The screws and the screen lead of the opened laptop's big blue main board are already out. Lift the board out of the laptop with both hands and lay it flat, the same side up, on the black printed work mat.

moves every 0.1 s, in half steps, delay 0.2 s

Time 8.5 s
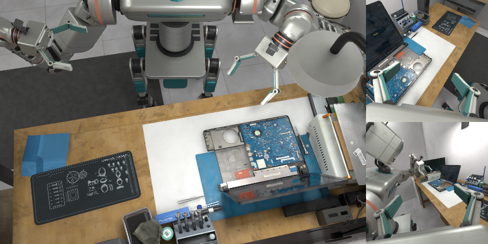C566 R422717413598507482482497402144e370792453 L560734387451573452436508576144e654738442

hold
R507502497 L502502498
R516504491502502500500 L505504495500498500500
R536508480508504501500 L514510490500494500500
R559514468514506503500 L521516484500490502500
R583518456520508504500e519504473 L530522479500486502500
R603524448523510506500e523502466 L537526474501482504500
R614528442529514507500e522498457 L540528471501478504500
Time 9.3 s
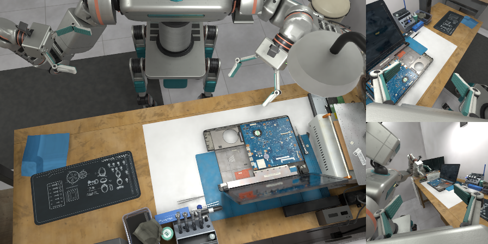C566 R431719409598509480480503402144e371792451 L563736385453573450432507573144e655740445

R619530440531516508500e521494451 L544528471501474504500
R621530439535518507500e520488445 L546528472499472504500
R621532439537518507496e524482437 L548528472499470504497
R621532439537518507500e529476430 L547528474499470504500
R621534441539518509486e536472423 L547528476501470504488
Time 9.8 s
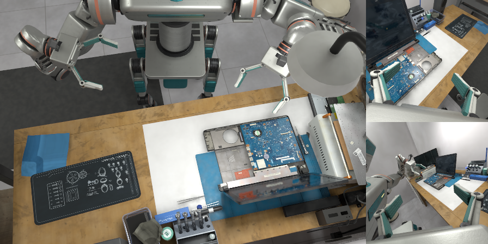C566 R453725398595519475471521407144e376790440 L571741379460572444422505562144e658741453

R621536441541520510500e544468417 L549528476501468504500
R621536441541520510487e553466412 L551526479501468504489
R621538441543522510500e563464412 L552526481499466506500
R619540440543522510481e573464414 L552526481499466506484
R620540443543522510500e582464418 L554526483499466506500
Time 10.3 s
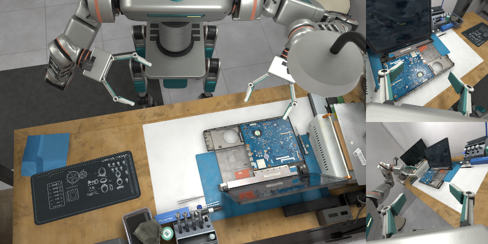C566 R478732385590533471458544421116e385784423 L581747374471571436410502543120e661740461

R620542445543520510476e589466425 L555524486501468504480
R620544445541520510500e596468432 L555524488501468504500
R620544445541520510476 L556524492501468504480
R620546445539520509500e591462446 L556524494501468504500
R620548447539518509478e582454450 L556524496501468504482
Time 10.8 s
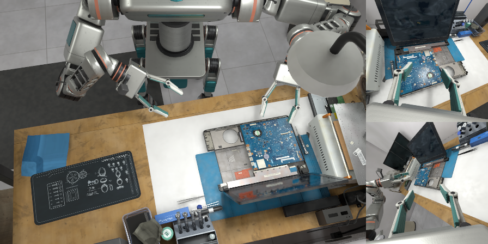C566 R502740374583548471445561444075e404777408 L592752371484571431402498521083e663736469

R620550447537518509500e577450455 L556524496501468504500
R619552449535518508481e575448459 L555528498499470504485
R619554449533516506500e581454466 L554530496499472504500
R617558450531516506489e580456472 L549536497499474504491
R615562452526512505500 L544540492501476504500
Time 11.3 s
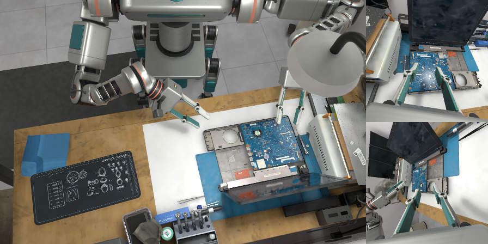C566 R527750363576560476435569469028e420767398 L604758370498571429400495498042e664728476

R614564454520510504497 L539544489501478504500
R612564457512506502500e591488501 L531544485501480504497
R605566460e582490505 L524544482500486502500
R589562468e564488504 L518540481
R574554475e552492505 L511536484500496500500
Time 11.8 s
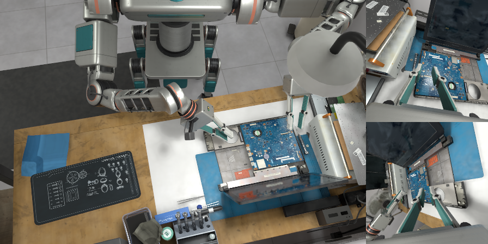C566 R551763354572566481431571484016e439762396 L612766368507571430402491482031e664729476

R554542482 L506526487
R537530488 L502516490
R520518493 L501508494
hold
L500502498
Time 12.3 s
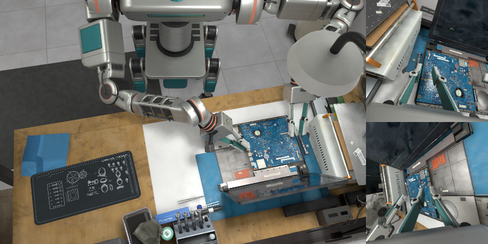C566 R564773349572567481431571485016e447761398 L614772365509571430403491479031e664732474

hold
hold
R500500498 L500502500
R502506498 L498506500
R502514498 L498512500
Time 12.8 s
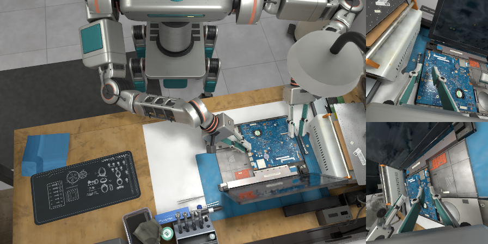C566 R564773349572566481431571485016e447761398 L614773365509571430403491479031e664733474

R504524501 L498520500
R504530501 L498526500
R506528501 L498524500
R510522502e502500500 L498520500
R512514500e501490496 L500512500
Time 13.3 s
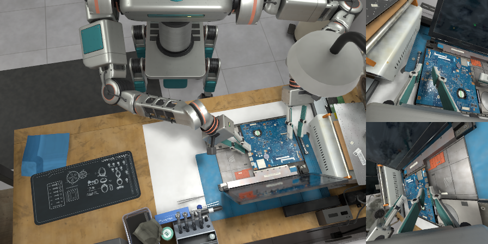C566 R565778349572566481431571485016e448763399 L614776365509571430403491479031e663734474

R512506502e501486494 L500508500
R512504502e505490497 L500506500
R510504502 L500506500
hold
hold
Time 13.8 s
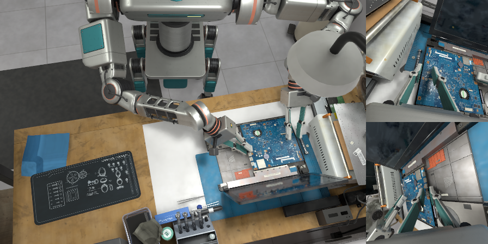C566 R568779349572566481431571485016e448762398 L614778365509571430403491479031e663734474

hold
R502502500500502502491 L500506500500500500487
hold
hold
R500498500500500500500
hold
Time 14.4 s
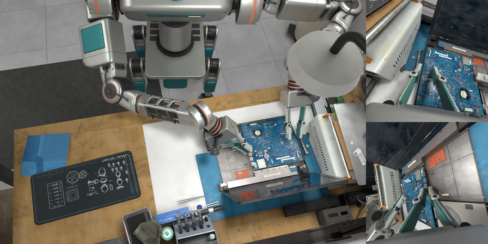C566 R568780350572567480430570486009e449761398 L614778365509570430403492479025e663734474

R502498500500498500497 L498504500502502500500
hold
L498504500502502500494
hold
hold
hold
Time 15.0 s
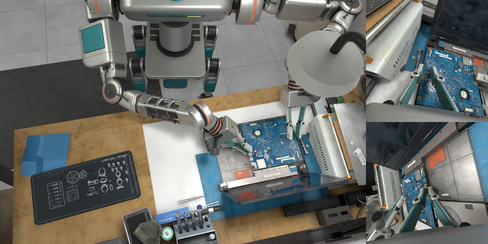C566 R568780350572567481430570486009e449761398 L614778365509571430403491479023e664734475

R502498500
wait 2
R502494500 L498500500
R502490500 L498496500
R504480501 L498486500
R504472503 L498474502
R504466503 L498466502
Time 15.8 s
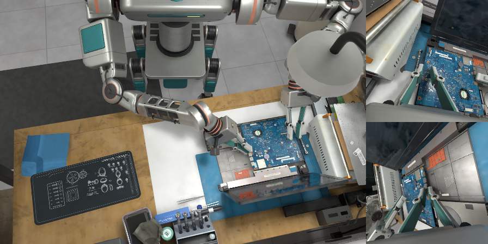C566 R568779349572567481430570486009e449761398 L614778365508571430403490479023e664733475

R506466503 L498464502
R504470503 L496468499
R504476503 L496476499
R504484503 L496484499
hold
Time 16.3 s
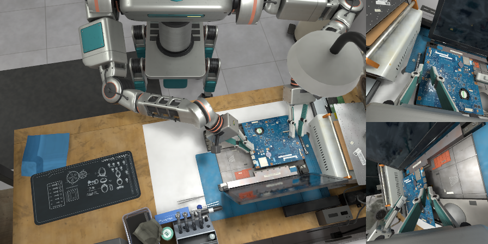C566 R568772349572567481431571486009e449757397 L614771365508571430403491479023e664733474

hold
L496498501
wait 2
R498498502 L488498498
R488498500 L480498496
R470496495 L463496491
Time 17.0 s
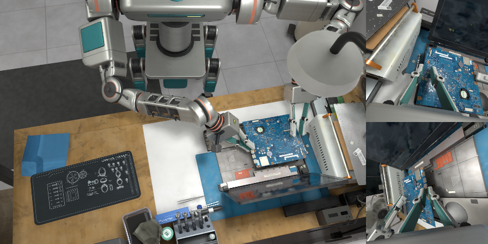C566 R568772349572567481431571486009e449756396 L614770365509571430403491479023e663733474

R455494492498500500500 L447494488
R432492485 L424492482
R412490482500500500500 L405490476
R395488477 L387488471500504500500
R383486474502502500500 L376484467
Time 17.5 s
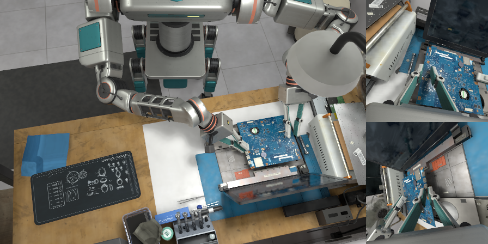C566 R559771348572567480431570485009e440758395 L606769363509571430403491479023e659748461

R376486475 L370484466500506500500
R374486477500504500500 L368484466500508500500
R374488477500504500500e404508511 L368486466
R374490477500504500500e406506513 L368488466500508502500
R372490476502504502500e410504516 L368488466500508502500
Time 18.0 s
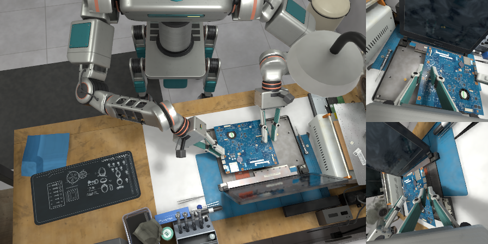C566 R532768341571566478430571487008e419759395 L579767355508571430402491481023e642758433

R372492478502504502500e409500520 L368490466500510502500
R374492479502506502500 L368490466500510502500
R374494479502506500500 L368492466500510502500
R374496479502506500500 L368494466500510502500e391502431
R372500478502506502500 L368496466500510502500e387506439
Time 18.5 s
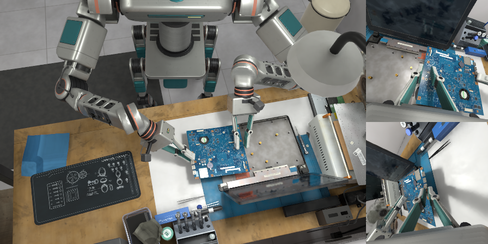C566 R506766336570567475430570491008e401760400 L553765348504572430402491485023e622758413

R374500479500506502500 L368498466500510502500
R374500479500506502500 L368498466498510502500
R374502479500506502500 L368500468498510502500
R374504479502506502500 L368502468
R374506479502506502500 L368504468500508502500
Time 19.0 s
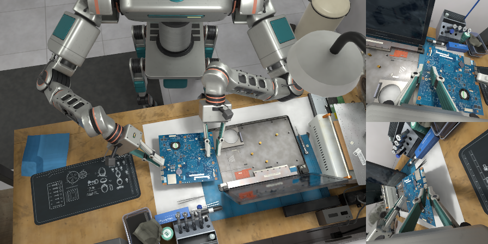C566 R479766331569567472429570494008e384759407 L527765341500572430401491490023e600758401

R374508479 L368506468500508500500
R374510477500506502500 L368508468500508502500
R374512477500506502500 L368508468500508502500
R374512477 L368510468500508502500
R376514477500506500500 L367510470
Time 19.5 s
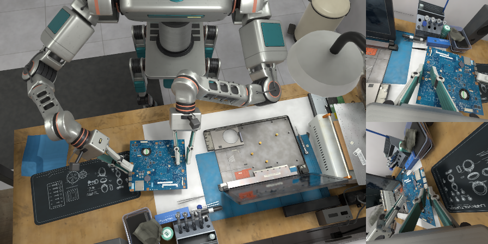C566 R453768326567568470429570497008e372756414 L501767333497572431401490494023e577756396

R378516476 L371512470498506502500
R384518477500504502500 L377516473
R394522478 L387520475
R406528481 L398524477500504502500
R424536484 L418532483
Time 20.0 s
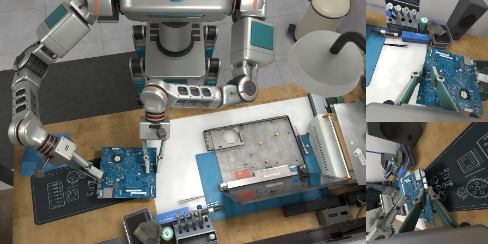C566 R428771321567568469429570499008e366753419 L476770327495572431401490496023e555750397

R443542488 L435538488
R463542493 L459538492
R478536496 L474532497
R490528498 L486524499
R496518499 L492516501
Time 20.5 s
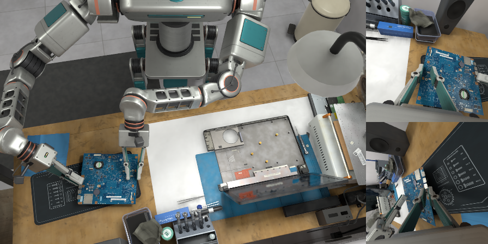C566 R416778318567568469429570499008e365753420 L464777324495572431401490497023e544749399

R500512500 L496508501
hold
hold
R500500500500500500500
hold
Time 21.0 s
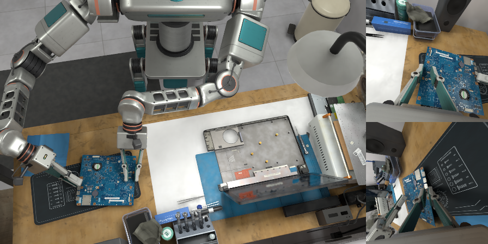C566 R415780318567568469429570499008e365754421 L463780324495572431401490497023e544750400

hold
R500500500
R500500500500500500500
hold
hold
hold
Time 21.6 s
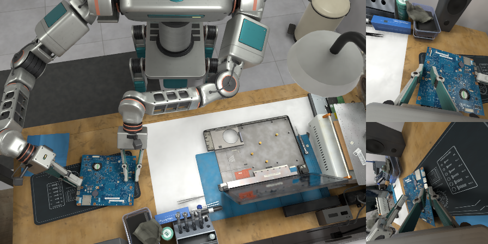C566 R415780318567567469429571500008e365754420 L463780324494572431401489497023e544750400

R500500500500500500500
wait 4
R500500500500500502507 L500500502500502498510
L500500502500502498509
hold
R500502500500500500500
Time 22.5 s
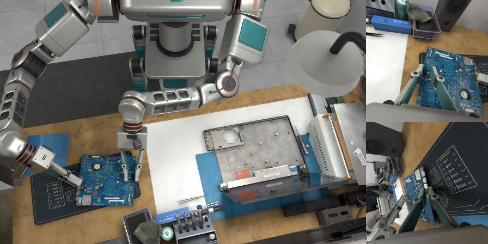C566 R415780318567567469429571500015e365754420 L463780324494572431401490498024e544750400

hold
hold
R498502500 L500498500
R494504501498500502500 L500494500
R490502500497500504500 L500486500
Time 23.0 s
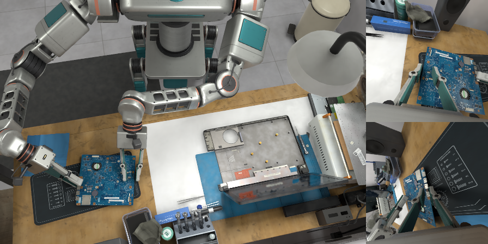C566 R415780318567567469429571500015e365754421 L463780324494572431401490498032e544750400

R484498501 L500478498
R482486499 L504468499500500500512
R484472499 L510458500
R490452500500500500517 L520448500500500500532
R496432499 L531438500
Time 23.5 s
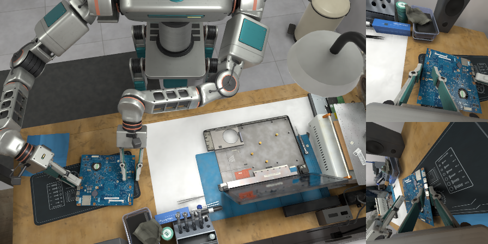C566 R412779318566568468428570500015e364753421 L463776324494572431401490498036e544748399

R500418500500500500540 L536434501500500500519
R504412501500500500540 L540434501
R504420501500500500540 L538440501
R504438501500500500540 L533452500
R502460500500500500540 L522468500
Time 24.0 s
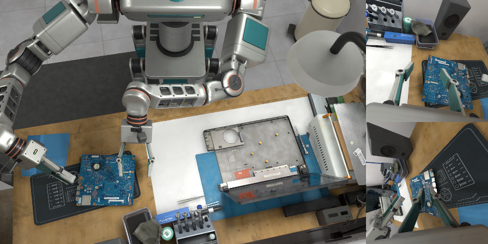C566 R412765318566568468428570500015e363745419 L470763324494572431401490498081e549744397

R500480500500500500540
R500492500500500500522
hold
hold
hold
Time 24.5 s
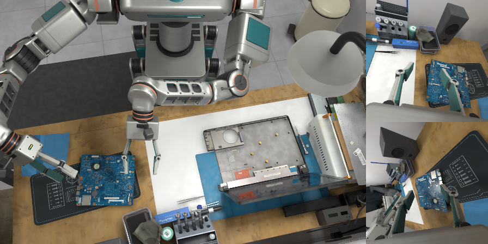C566 R412758318566568468428570500080e363743418 L474758324494572431401490498081e551743396

hold
hold
hold
hold
hold
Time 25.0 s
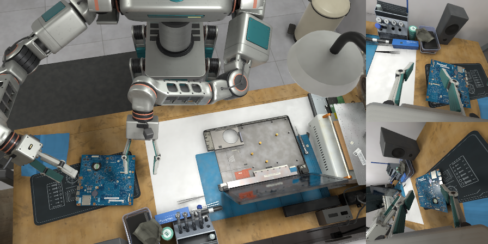C566 R412758318566568468428570500080e363743418 L474758324494572431401490498081e551743396

hold
hold
hold
hold
hold
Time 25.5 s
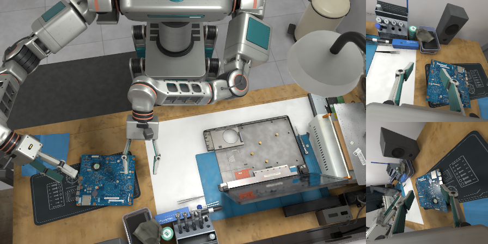C566 R412758318566568468428570500080e363743418 L474758324494572431401490498081e551743396

done
